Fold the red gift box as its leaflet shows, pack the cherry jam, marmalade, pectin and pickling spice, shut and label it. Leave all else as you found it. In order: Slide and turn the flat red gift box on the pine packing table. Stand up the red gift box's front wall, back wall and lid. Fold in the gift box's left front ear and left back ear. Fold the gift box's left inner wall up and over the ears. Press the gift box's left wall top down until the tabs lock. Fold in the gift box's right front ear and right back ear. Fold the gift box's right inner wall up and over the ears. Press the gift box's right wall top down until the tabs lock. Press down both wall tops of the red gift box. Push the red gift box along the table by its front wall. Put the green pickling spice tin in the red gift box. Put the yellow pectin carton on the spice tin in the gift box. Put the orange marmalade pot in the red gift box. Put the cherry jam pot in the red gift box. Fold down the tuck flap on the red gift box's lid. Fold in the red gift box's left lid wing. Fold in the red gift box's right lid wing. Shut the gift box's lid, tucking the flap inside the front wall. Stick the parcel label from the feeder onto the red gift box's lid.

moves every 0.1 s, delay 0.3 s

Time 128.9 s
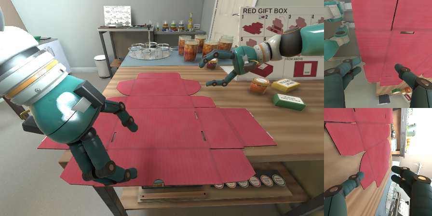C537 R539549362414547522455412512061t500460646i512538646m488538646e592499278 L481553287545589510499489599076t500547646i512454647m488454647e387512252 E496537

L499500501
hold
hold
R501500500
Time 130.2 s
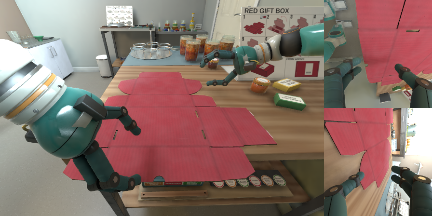C537 R539549363415547523455412513061t500460646i512538646m488538646e591499279 L483555286547587516499482598076t500547646i512454647m488454647e386515246 E496537

R501502500e500501499 L503516504518501498500
R501502500 L500513511515501499500e509523465
R501505499 L499509518509500500500e512520478
R501503500 L499503522
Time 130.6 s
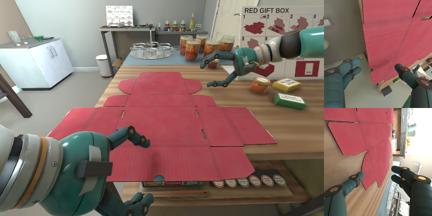C537 R540550363415547523455412513061t500460646i512538646m488538646e591500278 L488563282554574541501451587076t500547646i512454647m488454647e386526233 E496537

L499491516
R500503500 L499482506
R500503499 L500467501
R501502499 L500457501500500499500
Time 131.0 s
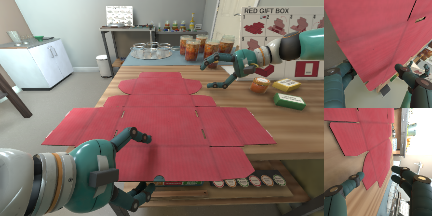C537 R540551363415547524455412513061t500460646i512538646m488538646e590501278 L488566289555566551501439579076t500547646i512454647m488454647e389532225 E496537

R501502500500501500500 L500452504498502497500e493480525
R501503500 L500452507495503495500e490473530
R501503500 L499452510492505493500
L499456510491506492500
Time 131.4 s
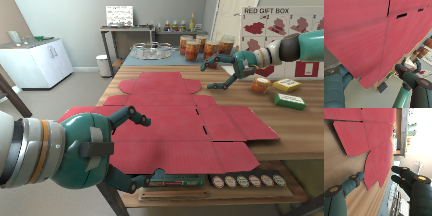C537 R540552362415547524455412513061t500460646i512538646m488538646e590501278 L488556290555566551501439579076t500547646i512454647m488454647e388529230 E496537

R500501500 L499472507494504494500
L500490502m500501500
Lm500501499
hold
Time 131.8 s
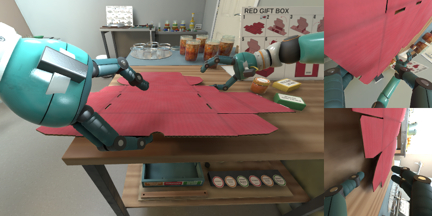C537 R541553362415547524455412513061t500460646i512538646m488538646e590502278 L488534294564565541500447585076t500547646i512454647m488453647e384517242 E496537

hold
hold
R477500500500496500500
R455500499500492500500
R446501499500490500500
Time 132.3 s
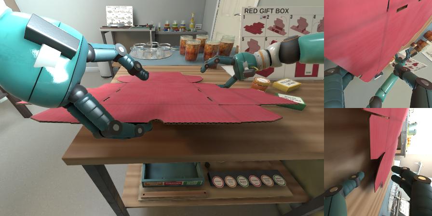C537 R541554362415547524455412513061t500460646i512538646m488538646e590502278 L488531294566565539500448586076t500547646i512454647m488454646e383515243 E496537

R452501500500491499500
R466500500500494499500 L500513497503498503500
R485499500 L501532492507496507500m500500501
R498501499500499500500 L502545489508495508500
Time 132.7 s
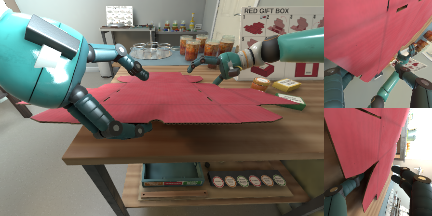C537 R526554362413546516454411509061t500460646i512538646m488538646e578502282 L488531294566565539500448586076t500547646i512454647m488454646e383515243 E496537

L502547490507495507500e510528473
Re502500500 L500548494505497504500e507522474
R500499501 L499549497e505517476
Rt500501499e504501499 L500543498499499501500e505512483
